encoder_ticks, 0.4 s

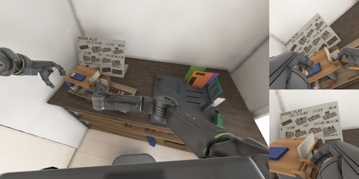R joints 53 -7 -85 76 -8 -65 139, 534 234 149, 37 71 -60, 90 -43 5, 27, tips 12 19 104, 20 59 105, 5 59 105, -9 36 47, -18 35 42. L joints 113 86 -99 129 79 -69 36, 441 312 329, 0 0 -100, -99 17 0, 60, tips 13 -3 105, 20 -75 105, 5 -75 105, -8 -33 56, -18 -33 50. Torso joints 757. Base. Camera 128 -2 640, 61 -4 -79, -6 -100 0
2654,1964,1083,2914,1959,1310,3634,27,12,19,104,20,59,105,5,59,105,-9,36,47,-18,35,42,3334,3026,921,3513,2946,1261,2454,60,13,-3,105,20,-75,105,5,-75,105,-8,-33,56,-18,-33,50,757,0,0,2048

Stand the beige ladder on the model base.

2696,1940,1059,2853,2052,1329,3625,12,14,37,100,18,49,102,6,50,102,-9,35,47,-18,35,42,3333,3027,921,3514,2945,1262,2455,60,13,-3,105,20,-75,105,5,-75,106,-8,-33,56,-18,-32,50,757,0,0,2048
